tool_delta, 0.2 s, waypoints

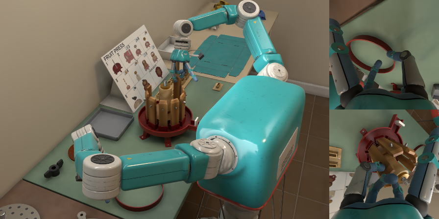R 58 762 1275, -9 91 -39, -69 -34 -64, 7, tips 0 -7 117, 98 0 107, 0 13 125, 18 0 80. L -181 927 847, 34 94 -1, -94 34 1, 20, tips 0 17 123, 96 0 108, 0 -16 123, -93 0 111. Base. Camera 1760, 0 59 81, 100 0 0

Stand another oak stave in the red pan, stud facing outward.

R499499503499500500493t500505497i500500500m500490496r500500500 L500500500500500500499t500500500i500500500m500500500r496500497 B500500500
